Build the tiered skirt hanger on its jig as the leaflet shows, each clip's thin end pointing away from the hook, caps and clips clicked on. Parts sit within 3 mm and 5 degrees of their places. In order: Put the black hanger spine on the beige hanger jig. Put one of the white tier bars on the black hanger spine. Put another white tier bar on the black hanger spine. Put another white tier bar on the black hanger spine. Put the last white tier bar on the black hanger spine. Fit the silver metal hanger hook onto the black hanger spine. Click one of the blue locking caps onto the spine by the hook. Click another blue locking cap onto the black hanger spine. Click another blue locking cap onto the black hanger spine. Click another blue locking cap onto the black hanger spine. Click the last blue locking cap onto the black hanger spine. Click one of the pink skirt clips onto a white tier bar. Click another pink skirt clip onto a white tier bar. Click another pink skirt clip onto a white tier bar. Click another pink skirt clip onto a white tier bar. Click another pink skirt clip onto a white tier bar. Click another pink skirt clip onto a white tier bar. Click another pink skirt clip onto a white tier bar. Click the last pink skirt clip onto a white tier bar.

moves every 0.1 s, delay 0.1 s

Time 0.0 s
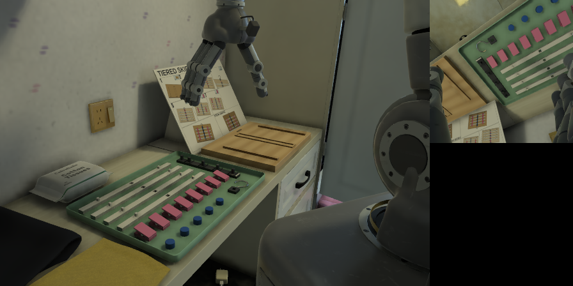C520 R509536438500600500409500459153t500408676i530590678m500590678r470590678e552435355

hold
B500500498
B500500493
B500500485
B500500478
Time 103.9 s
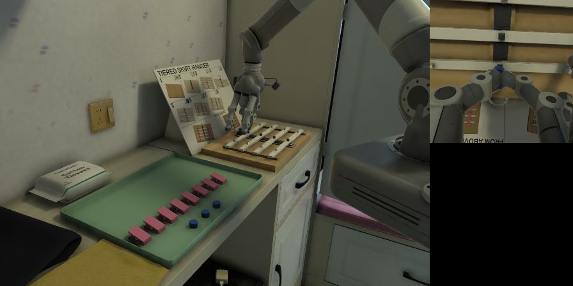C520 R533582537499600500449499414000t500488676i530595677m500508678r470597676e579464465

R500501499
R500503498500500499500
R500503498
R500502499
R501502500
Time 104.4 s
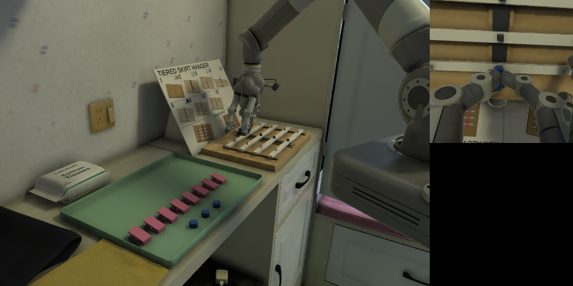C520 R532583536500600500449500414000t500488676i530595677m500508678r470597676e579465465

R501503500
R500503500
R500503500
R500504500r500499500
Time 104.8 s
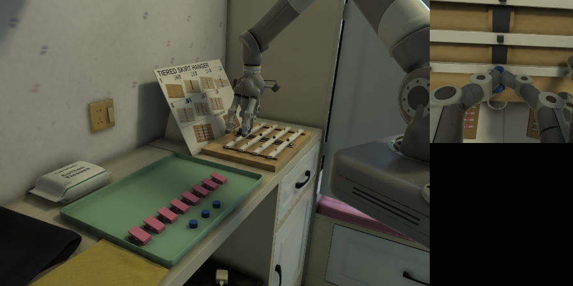C520 R533585536500600500449500414000t500488676i530595677m500507678r470597676e579465465

R500505500
R500505499e495502499
R500500500r500499500e500500500
hold
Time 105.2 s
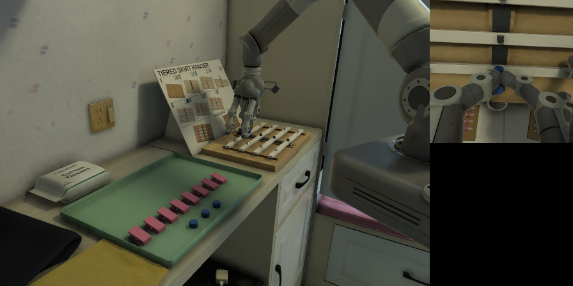C520 R533585537500600500449500414000t500488675i530595677m500508678r470596676e578465465

hold
hold
hold
hold
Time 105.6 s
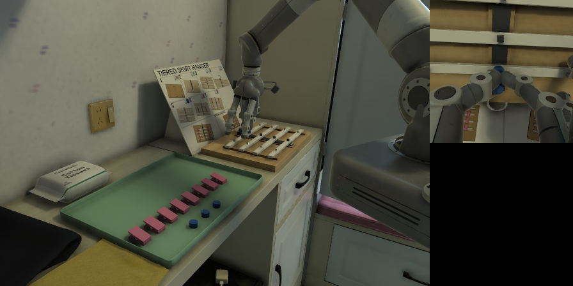C520 R533585537500600500449500414000t500488675i530595677m500508678r470595676e579465466

R500499499
R500498499t500503498i500508496m500495497r500508496
R500496500t500496500i500517491m500504499r500520489
R500494499t500491500i500528482m500511500r500519489
R498491492t500491501i500523484m500512501r500520487
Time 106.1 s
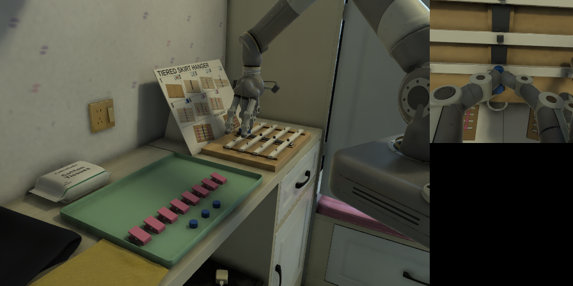C520 R533584536500600500449500414000t500487675i530605671m500509677r470607670e579465465

R495489483i500513490m500509501r500515489
R490490468i500506495
R486495455
R484498450r500502498
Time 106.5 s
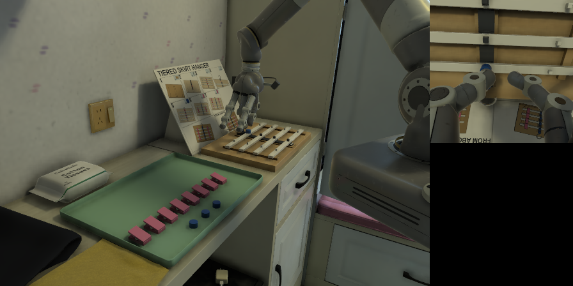C520 R529580526500600500449500414017t500479676i530624658m500519678r470623659e579457457

R485499449
R485500449
R485500450r500503497
R485500450
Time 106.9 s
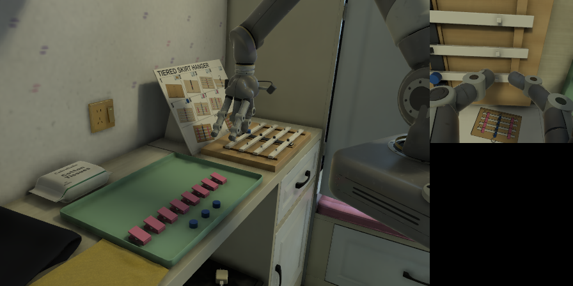C520 R522580503500600500449500414018t500479676i530624657m500519678r470622659e577449446

R485500449
R484500449
R484500450
R485500450
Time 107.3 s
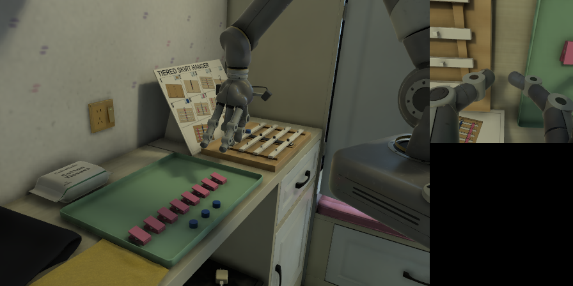C520 R516580483500600500449500414018t500479676i530624658m500519678r470622659e575445438

R485500449
R485499449
R485499450
R485500450
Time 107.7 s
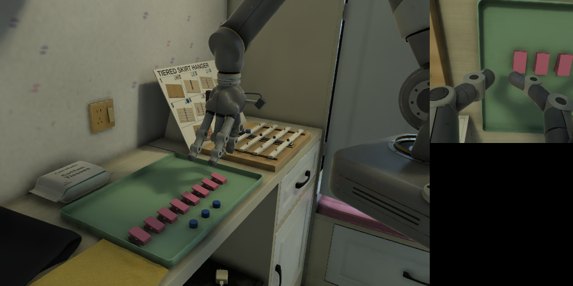C520 R509580457500600500449500414018t500479676i530624658m500519678r470622659e572441427

R485500450
R484500450
R484500449
R485500450
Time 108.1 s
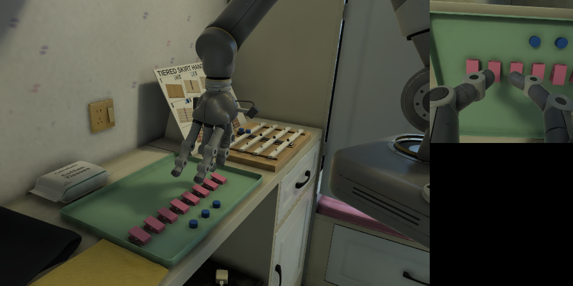C520 R503580437500600500449500414018t500479676i530624658m500519678r470622659e570440421

R485500450
R485502450
R485504451
R488508460
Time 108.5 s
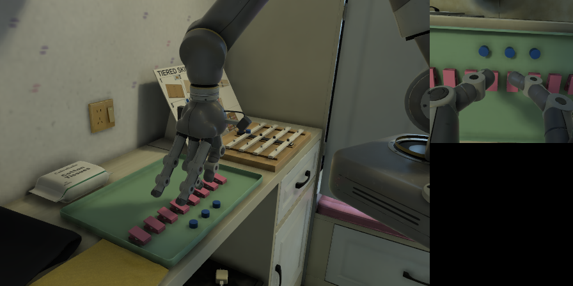C520 R495581412501600500449500414018t500479676i530624658m500519678r470622659e563441413

R492511472
R496512486
R499511496
R500506499
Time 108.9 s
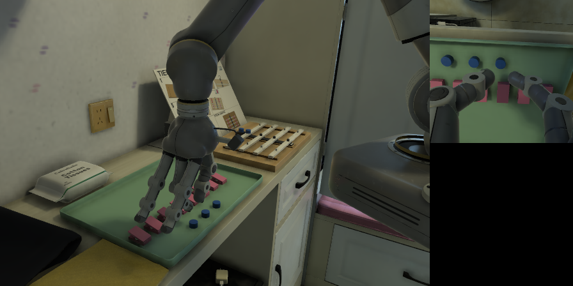C520 R492585401501600500449501414018t500479676i530624658m500520678r470622659e558443412

hold
R500500500
hold
hold
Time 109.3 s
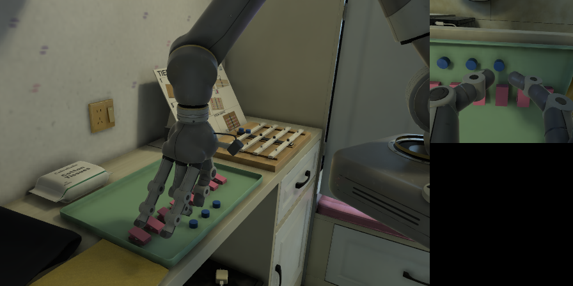C520 R492587401500600500449500414018t500479676i530624658m500520678r470622659e557444412

hold
R500510501t500506500m500495500r500502498
R499520501501500501500
R499518501
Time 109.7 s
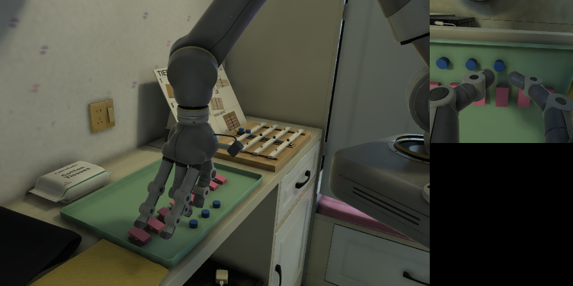C520 R492590402500600500449500414014t500481676i530624658m500518678r470622659e554446413

R500510500t500506500m500495500
R501505500t500505500m500495500
Rt500505500m500495500
Rt500505500m500495500
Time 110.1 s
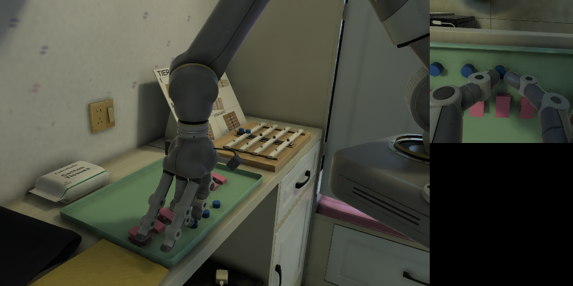C520 R492594402500600501449500414003t500486676i530624658m500513678r470621660e552447413

Rt500502499m500499499
Rt500505498i500499500m500494498r500502498
Rt500508497i500496503m500489496r500499501
Rt500509497i500492507m500487495r500494505
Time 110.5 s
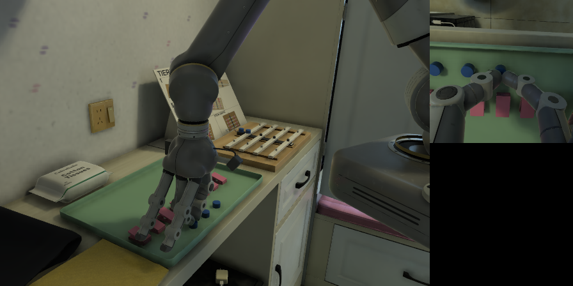C520 R491594402500600501449500414000t500489676i530624658m500510678r470621660e552447413

Rt500508497i500492506r500492506
Ri500494505r500491507
R501500500i500495504r500493505
R501498500i500493504r500493504
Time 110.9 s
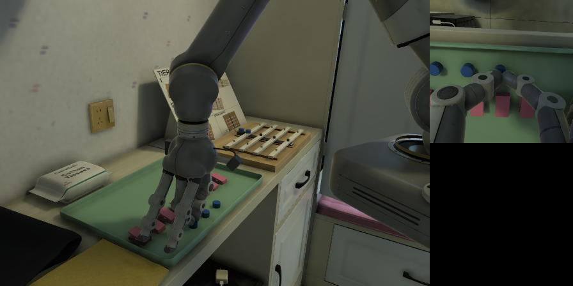C520 R491594402499600501449500414000t500490676i530613667m500510678r470613666e552447413

R500494500i500496503r500496502
R501484501i500498501r500496503
R502476505r500493504
R507471516r500494504
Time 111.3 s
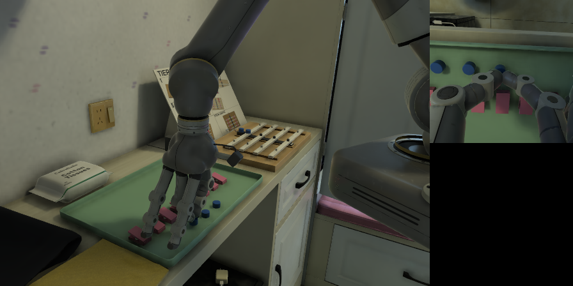C520 R492590402499600501449500414000t500490676i530606672m500510678r470607670e554445412

R511471528i500498501r500501499
R515479539i500496502
R518489544
R519496547i500496502
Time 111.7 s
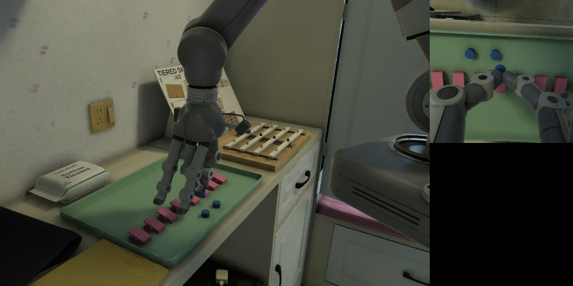C520 R497578416499600501449500414000t500490676i530604672m500510678r470602674e569439415

R519499547i500495502
R519500547
R518500547i500495502
R518500547i500495502
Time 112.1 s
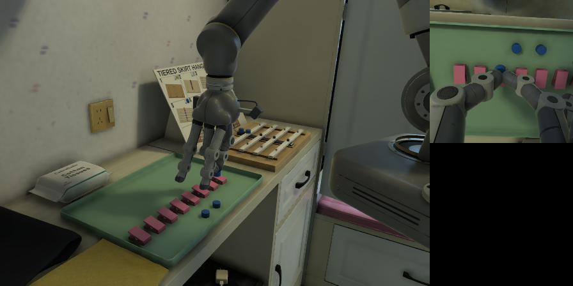C520 R505578434499600500449500414000t500490676i530599674m500510678r470603674e573438419

R519500546
R519500546
R519500547
R519500547e503504514
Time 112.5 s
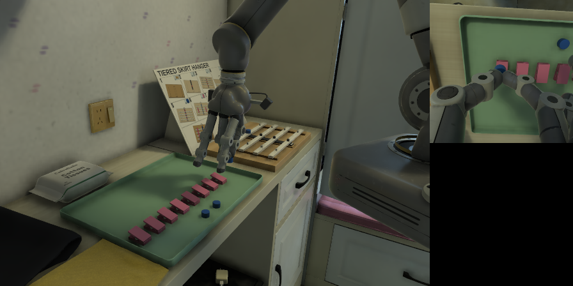C520 R513578455499600500449500414000t500490676i530595676m500510678r470603674e577439425

R519500547e503505514
R518500546
R519500546
R519500547
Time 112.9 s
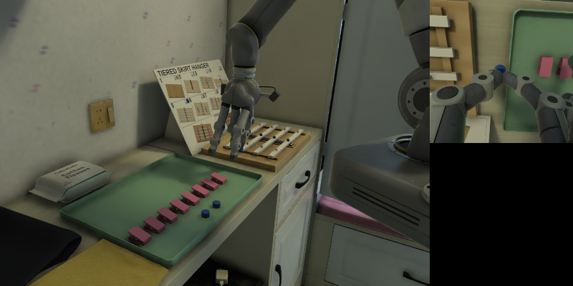C520 R522578479499600500449500414000t500490676i530595676m500510678r470603674e580442434

R519500547
R519500547
R519500546
R519500547
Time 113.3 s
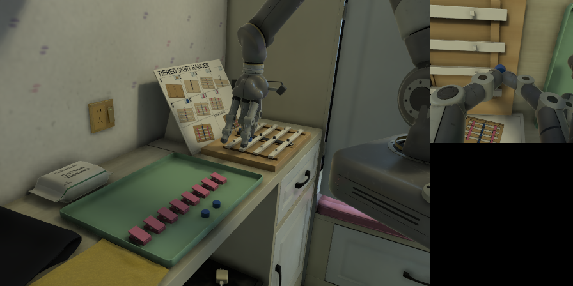C520 R531578500500600500449500414000t500490676i530595676m500510678r470603674e582446444

R519500547
R519501546
R518503544
R514505536
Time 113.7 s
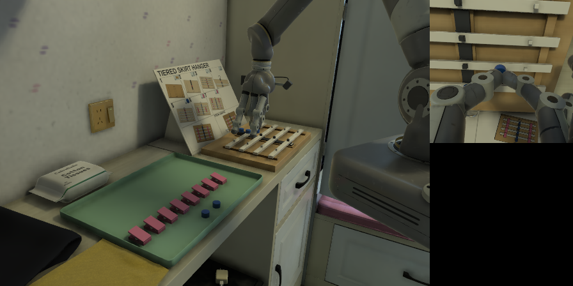C520 R539578521500600500449500414000t500490676i530595676m500510678r470603674e585453455

R510507526
R506508514
R503509505
R500505501
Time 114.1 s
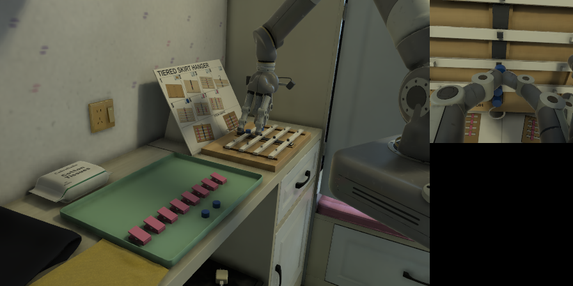C520 R543581531500600500449500414000t500490676i530595676m500510678r470603674e585458460

hold
hold
hold
hold
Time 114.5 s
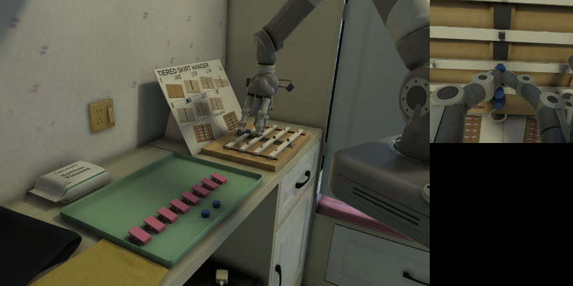C520 R543582531500600500449500414000t500490676i530595676m500510678r470603674e585458460

R501502501
R501504501500499499500
R501505501
R500504500
R500503499
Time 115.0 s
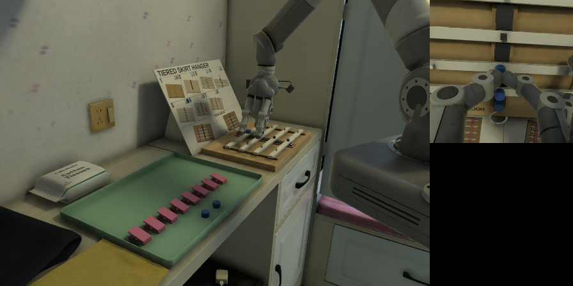C520 R544584531500600500450501413000t500490676i530595676m500510678r470603674e584458461

R500505499
R500500500
hold
hold
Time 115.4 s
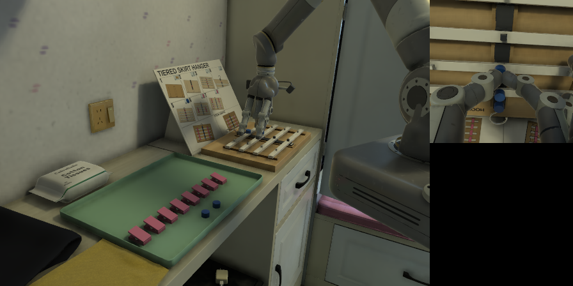C520 R544584531500600501450501413000t500490676i530595676m500509678r470603674e584458461

hold
hold
hold
hold
R499501499499501500500
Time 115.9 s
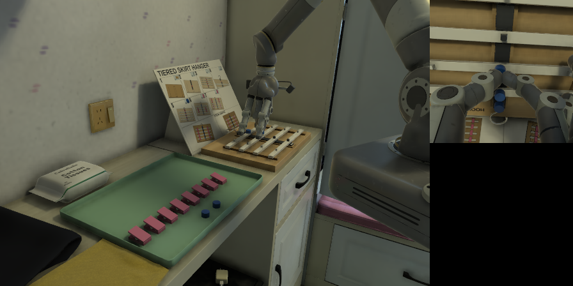C520 R544584531500600500450501413000t500490676i530595676m500509678r470603674e584458461

R499501499499501501500
R499502500
R500503500
R500504500
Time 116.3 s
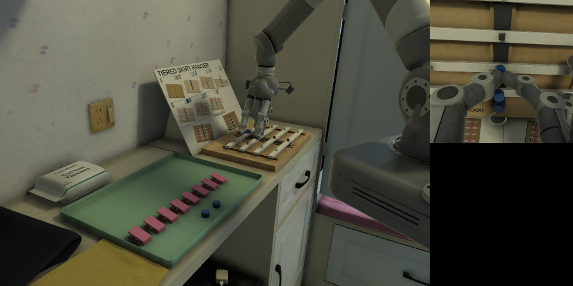C520 R543584531500600500449499414000t500490676i530595676m500509678r470603674e585459461

R500505500
R501505500
R500500500
hold
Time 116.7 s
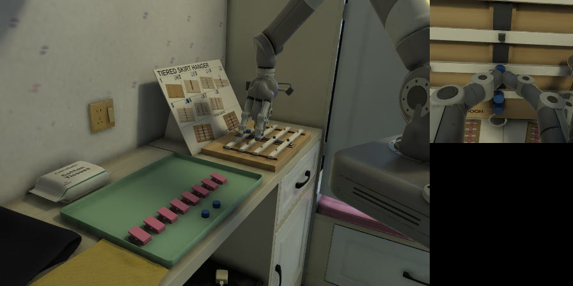C520 R543585531499600500449500414000t500490676i530595676m500510678r470603674e584459462

hold
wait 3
R500499500r500504498
R501498500t500505498i500504498m500491496
R501496500t500497499i500517491m500500498r500512492
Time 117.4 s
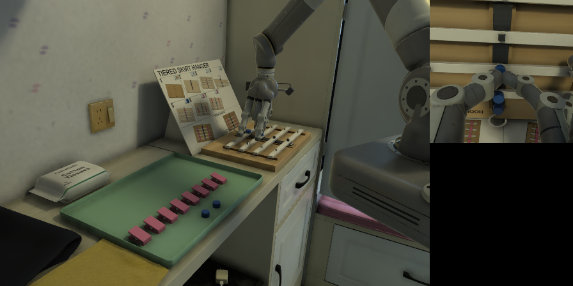C520 R543585531500600500449499414000t500490676i530595676m500510678r470604673e585459461

R500494499t500490500i500520489m500508500r500516488
R497491493t500488500i500522486m500510500r500513490
R494489484i500515488m500509501
R488491469i500511491r500505496
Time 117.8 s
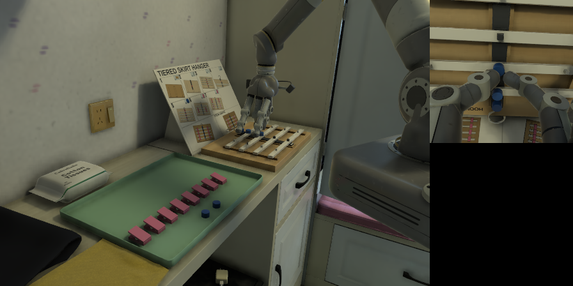C520 R542582529499600500449499414012t500482676i530617664m500516678r470617664e585456458

R483496457t500498500r500505496
R481499452r500505496
R481499451r500505495
R482499451r500504496
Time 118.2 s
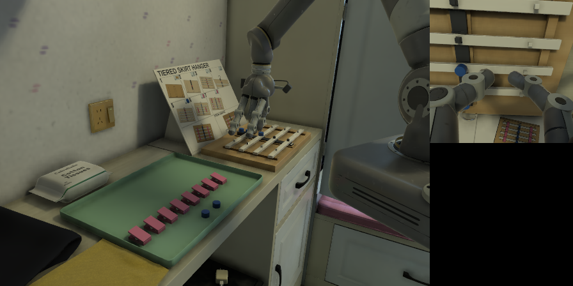C520 R535580510499600500449500414018t500478676i530625657m500519678r470621660e583448447

R482500451
R481500451r500505496
R481500451
R481500451
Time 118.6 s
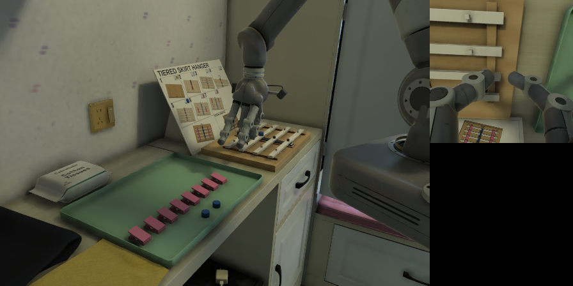C520 R528580490500600500449500414018t500478676i530625657m500519678r470621660e581444440

R482500452r500501499
R482499452
R481500451
R481500451
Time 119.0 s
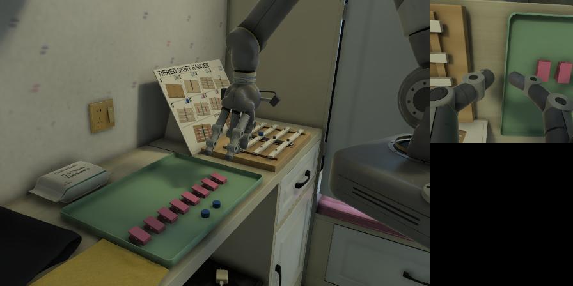C520 R518580466500600500449500414018t500478676i530625657m500519678r470625657e577440428

R482500451
R482500452
R482500452
R481500452
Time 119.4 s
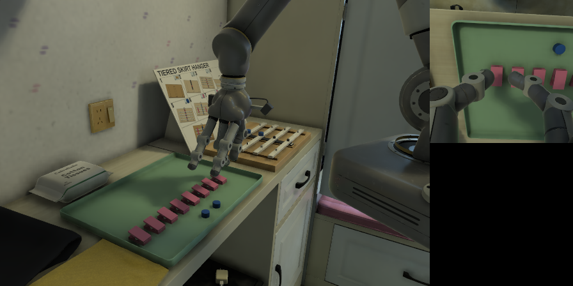C520 R510580444500600500449500414018t500478676i530625657m500519678r470625657e574439421

R481500452
R482502451
R483504453
R485508462
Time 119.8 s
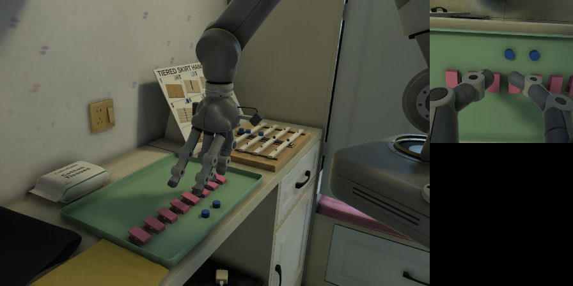C520 R502581422500600500449500414018t500478676i530625657m500519678r470625657e568439415

R489511474
R495512486
R499511495
R500506500500500500500
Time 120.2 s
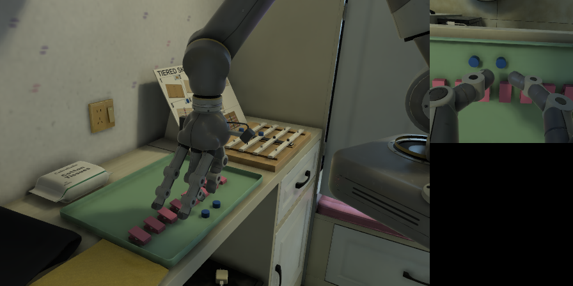C520 R498585412500600500449500414018t500478676i530625657m500519678r470625657e563441415

hold
hold
hold
R500511500t500505500m500495500
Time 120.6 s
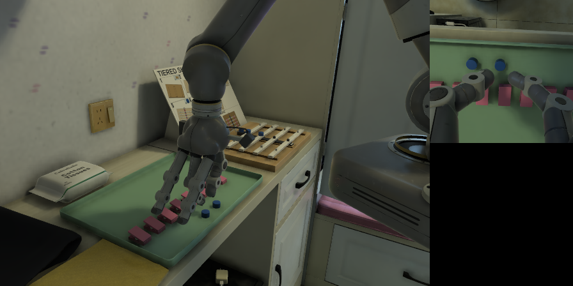C520 R498587412500600500449500414018t500478676i530625657m500519678r470625657e562442415

R499521500499499501500
R499518499m500495500
R500510500t500505500m500495500
R501504500t500505500m500495500
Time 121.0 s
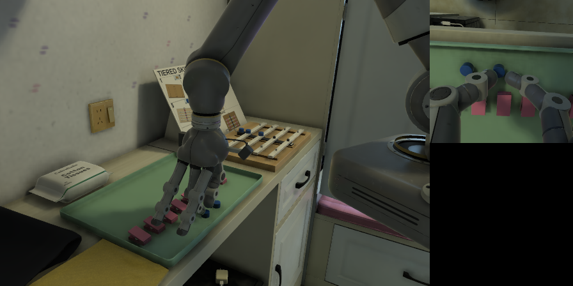C520 R497593412500600499450499413009t500483676i530625657m500515678r470625657e557445417

Rm500495500
Rt500505500m500495500
Rt500505500m500499500
Rt500501500m500498499
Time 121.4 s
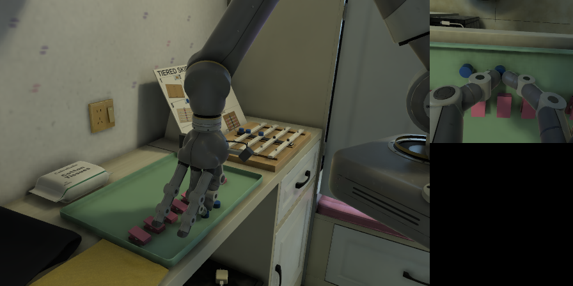C520 R498594412499600499450499413000t500487676i530625657m500511679r470625657e557445417

Rt500503498i500498502m500493497r500498502
Rt500505497i500493506m500488495r500495505
Rt500507497m500486495r500493506
Ri500493506r500492507
Ri500492506r500492506
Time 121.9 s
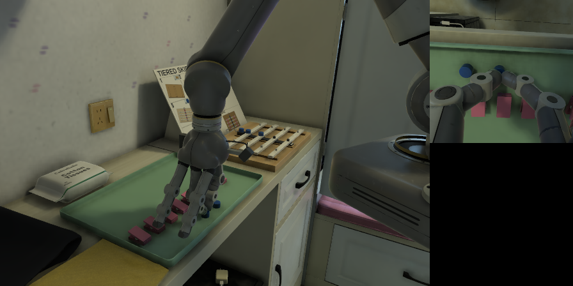C520 R498594412499600499450499414000t500489675i530620661m500509678r470621661e557445417

R500498500i500492506r500492506
R501494501i500492506r500492506
R501484502i500492505r500492505
R503474505i500492505
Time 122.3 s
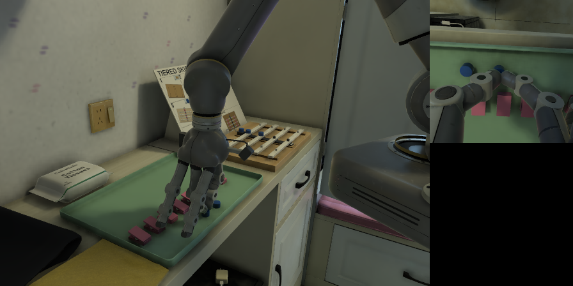C520 R498593412499600499450499414000t500488676i530612668m500508678r470612668e558445417

R509469517i500496503r500498501
R516471531i500495503r500496502
R520480541i500497502r500495503
R523491546i500502499
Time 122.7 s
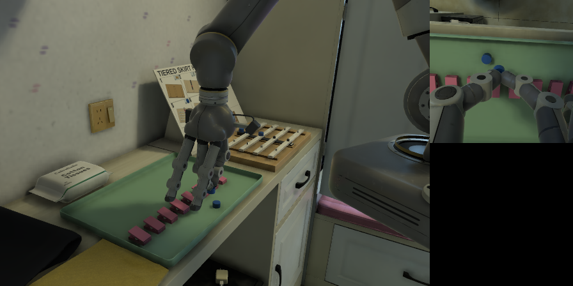C520 R502580419499600499450499413000t500488676i530606672m500508678r470606671e570439416

R524497548r500496502
R524499548
R524500548
R524501548r500498501
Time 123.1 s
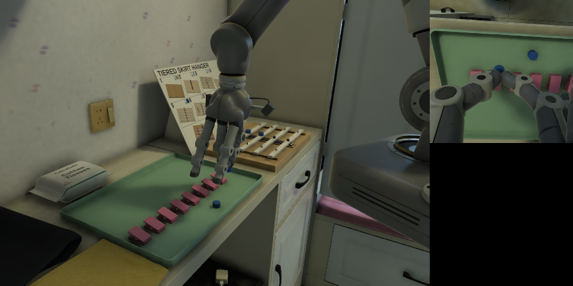C520 R512578440499600499450498413000t500488676i530605672m500508678r470600674e578437419

R524500548
R524500548e505502510
R524500548501501499500e504503512
R524500547
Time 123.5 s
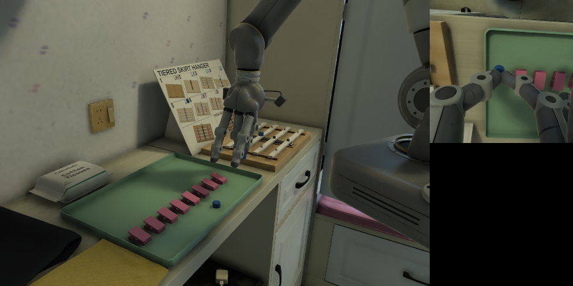C520 R523578462499600499450498413000t500488676i530606672m500508678r470598675e581438425

R524500548
R524500548
R524500548
R524500548
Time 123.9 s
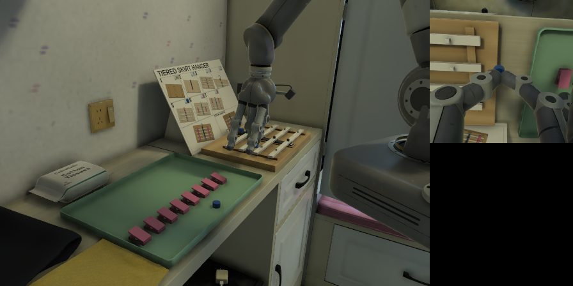C520 R535578486500600499449499414000t500488676i530606672m500508678r470598675e585441436

R525500547
R524500547
R524501548501500500500
R523502546
